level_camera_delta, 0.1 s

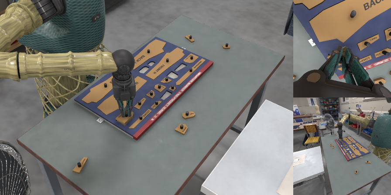R -87 953 893, 0 100 -1, 99 0 16, 11. Base. Camera 996, 0 71 71, 100 1 0

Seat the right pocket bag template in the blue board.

R501500501500500500489 B500500500
